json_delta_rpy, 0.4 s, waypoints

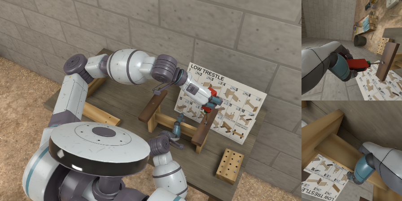R 676 20 99, 98 8 17, 17 2 -98, 25, tips 22 29 150, 30 81 151, 7 66 151. L 633 -116 391, 67 -25 -70, 34 94 -1, 35, tips 24 -30 153, 31 -86 154, 6 -85 154. Base. Camera -73 -300 1222, 53 36 -77, 51 -86 -4

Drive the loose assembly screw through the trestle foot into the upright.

{"right": {"position": {"x": 0.5, "y": -0.2, "z": -0.2}, "rotation": {"roll": -0.6, "pitch": 0.5, "yaw": -0.1}, "grip": 0.08, "thumb": {"thumb_x": 3.7, "thumb_y": 42.9, "thumb_z": -14.0}, "index": {"index_x": -0.4, "index_y": -16.6, "index_z": -3.8}, "middle": {"middle_x": 0.2, "middle_y": -7.8, "middle_z": -2.8}}, "left": {"position": {"x": 0.6, "y": -0.9, "z": -6.1}, "rotation": {"roll": 0.1, "pitch": 0.2, "yaw": -0.9}, "grip": 0.17, "thumb": {"thumb_x": 3.1, "thumb_y": -49.0, "thumb_z": -21.0}, "index": {"index_x": -1.7, "index_y": 34.7, "index_z": -13.9}, "middle": {"middle_x": 0.4, "middle_y": 17.2, "middle_z": -6.8}}}
